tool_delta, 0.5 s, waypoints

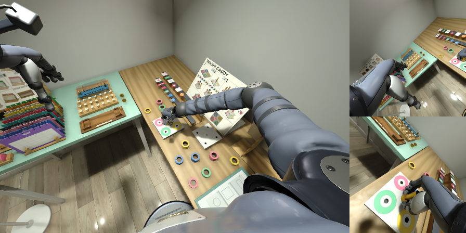R -42 689 490, 0 100 -1, -70 1 72, 17, tips 14 31 124, 24 61 125, 7 64 125, -10 40 59, -21 40 53. L -307 233 264, 0 100 0, 34 0 -94, 96, tips 15 12 123, 21 -106 124, 4 -106 125, -13 -107 122, -28 -104 102. Base. Head -20 52. Camera 728, 0 79 61, 100 0 0

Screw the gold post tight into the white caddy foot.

R498500500499500608484t503517495i498490497m499492497r499502498l500502498 L500500500 B500500500 E501500
